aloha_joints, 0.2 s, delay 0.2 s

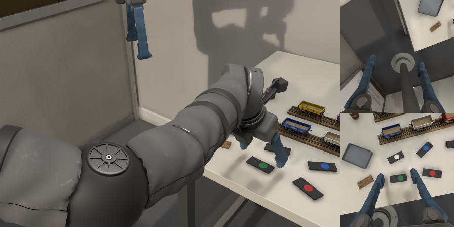R joints 70 20 -79 64 82 -66 35, 744 -68 47, 43 25 -87, 49 -87 -1, 82. L joints 88 47 -77 102 136 -126 102, 524 238 229, 0 0 -100, 3 -100 0, 124. Camera 387 -596 551, 21 81 -54, 96 -28 -4
[1.537, 0.821, -1.353, 1.786, 2.367, -2.202, 1.775, 1.00, 1.225, 0.343, -1.385, 1.118, 1.428, -1.154, 0.604, 0.66]

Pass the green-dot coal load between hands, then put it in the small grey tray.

[1.537, 0.821, -1.352, 1.786, 2.367, -2.202, 1.774, 1.00, 1.218, 0.344, -1.386, 1.116, 1.416, -1.139, 0.595, 0.66]
